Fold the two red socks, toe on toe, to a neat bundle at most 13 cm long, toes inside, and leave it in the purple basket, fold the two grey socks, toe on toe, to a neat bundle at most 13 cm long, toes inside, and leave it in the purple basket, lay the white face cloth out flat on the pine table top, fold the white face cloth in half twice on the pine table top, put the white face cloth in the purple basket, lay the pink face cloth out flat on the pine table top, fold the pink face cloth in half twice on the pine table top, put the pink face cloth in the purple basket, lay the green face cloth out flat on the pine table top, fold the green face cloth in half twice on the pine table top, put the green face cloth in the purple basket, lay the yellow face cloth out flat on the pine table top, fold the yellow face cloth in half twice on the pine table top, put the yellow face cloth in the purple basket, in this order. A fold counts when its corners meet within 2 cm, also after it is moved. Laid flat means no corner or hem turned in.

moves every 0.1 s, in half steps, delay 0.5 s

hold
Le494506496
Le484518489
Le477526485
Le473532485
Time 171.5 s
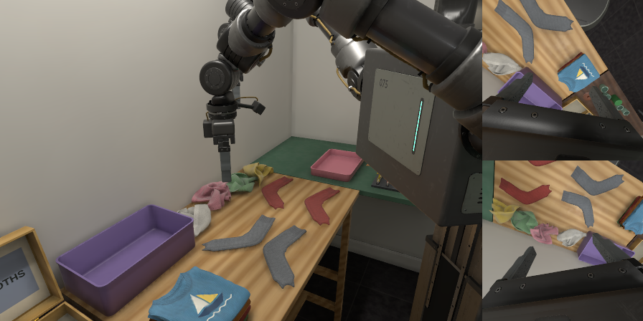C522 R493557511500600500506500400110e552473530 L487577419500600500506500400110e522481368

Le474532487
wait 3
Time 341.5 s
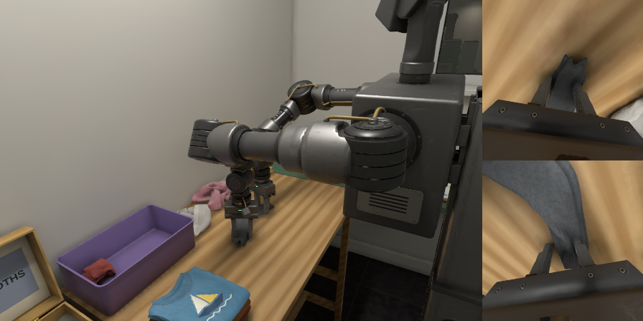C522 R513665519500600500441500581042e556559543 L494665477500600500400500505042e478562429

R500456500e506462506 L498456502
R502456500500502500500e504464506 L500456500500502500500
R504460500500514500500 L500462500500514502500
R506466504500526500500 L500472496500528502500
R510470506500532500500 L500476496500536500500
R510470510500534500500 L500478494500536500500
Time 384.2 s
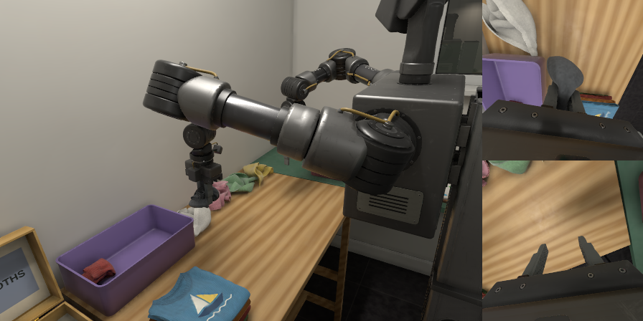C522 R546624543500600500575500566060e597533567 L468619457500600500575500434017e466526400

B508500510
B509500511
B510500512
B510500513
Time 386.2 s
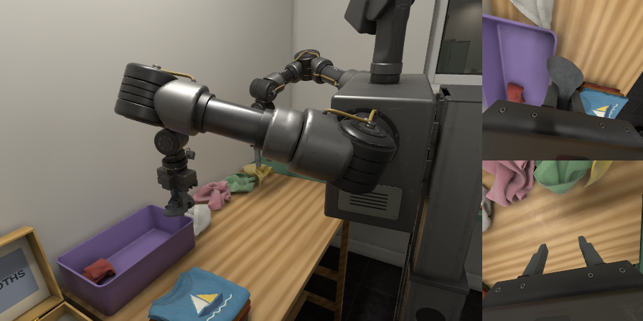C522 R517624542500600500565500576060e564533572 L450619446500600500583500444017e456526389

B509500512
B509500512
B508500510
B506500508
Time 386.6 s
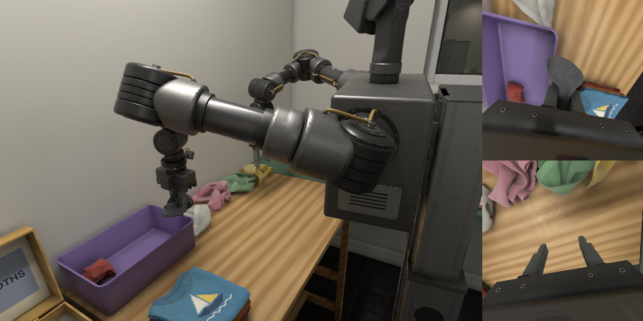C522 R515624541500600500565500576060e562533572 L450619445500600500583500445017e455526389

B504500505
hold
hold
hold
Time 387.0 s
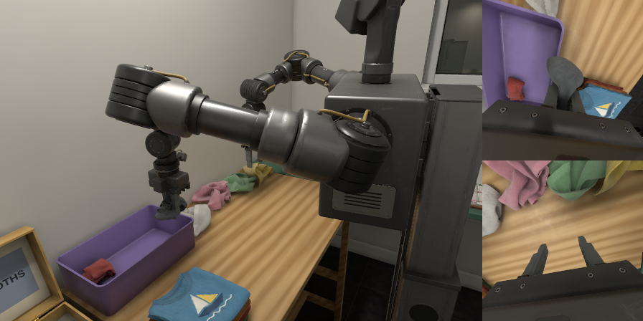C522 R507624540500600500562500578060e553533573 L445619442500600500585500448017e453526386

hold
hold
hold
hold
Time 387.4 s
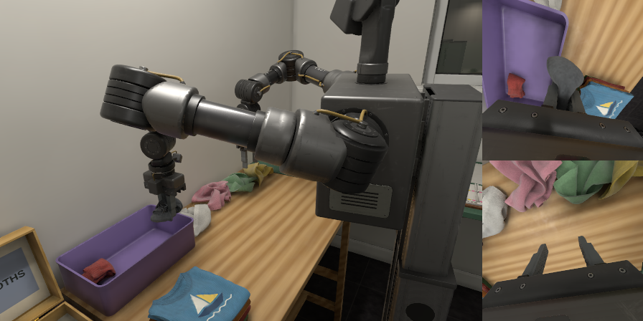C522 R504624540500600500561500580060e549533573 L443619440500600500586500449017e452526384

hold
hold
hold
hold
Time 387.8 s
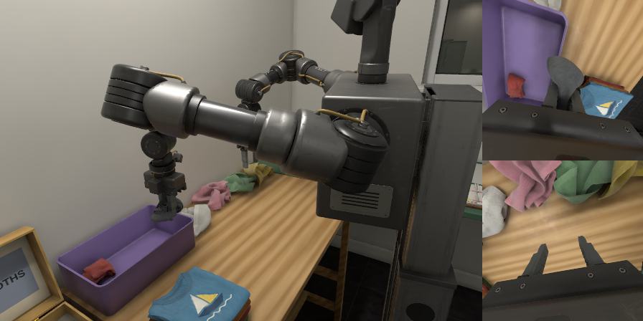C522 R504624540500600500561500579060e549533573 L443619440500600500586500449017e452526384

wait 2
L482504487
L461510475500502500500
L437516462500504500500
L426520453
L418522449500502500500
L414522447500504500500
L414522447
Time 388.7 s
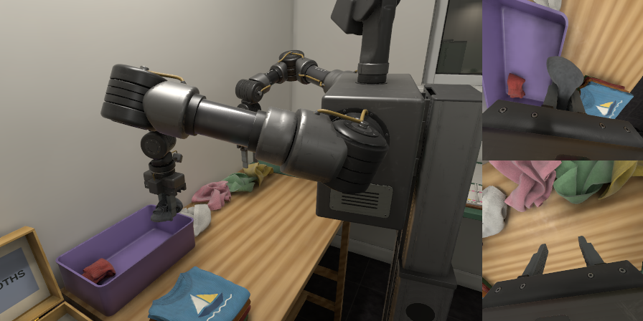C522 R504624540500600500561500579060e549533573 L442619440500600500586500449017e452526384

L420520449
L431518457500502502500
L445514466500504502500
L469508479
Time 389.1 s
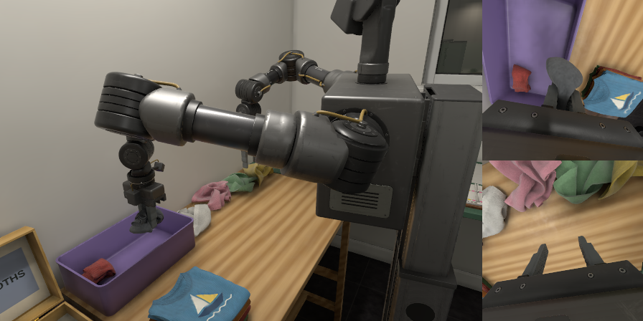C522 R504624540500600500561500579060e549533573 L429623432500600500585500447017e451529379

hold
hold
hold
hold
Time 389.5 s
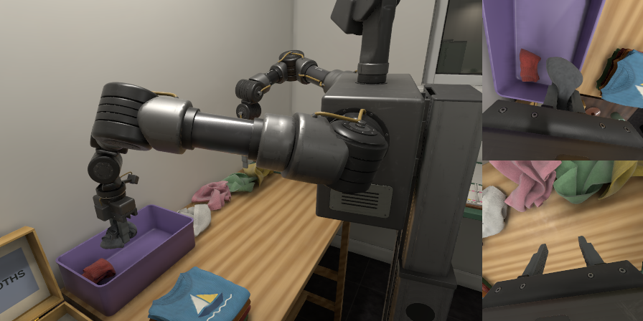C522 R504624540500600500561500579060e549533573 L413627422500600500584500446017e449533378

L494516500
L490532498
L486550495
L482558493
